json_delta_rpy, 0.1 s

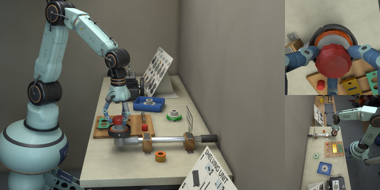R 327 -209 140, 0 0 -100, -65 76 0, 51, tips 0 -32 147, 30 18 147, -29 17 147. Base. Camera 452 -1462 673, -2 95 -32, 100 2 -1

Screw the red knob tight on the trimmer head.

{"arm": {"rotation": {"roll": 0.0, "pitch": 0.0, "yaw": -0.9}, "grip": 0.24, "thumb": {"thumb_x": 0.0, "thumb_y": 9.6, "thumb_z": -4.8}, "index": {"index_x": -15.1, "index_y": -8.9, "index_z": -7.4}, "middle": {"middle_x": 12.8, "middle_y": -7.7, "middle_z": -7.3}}}
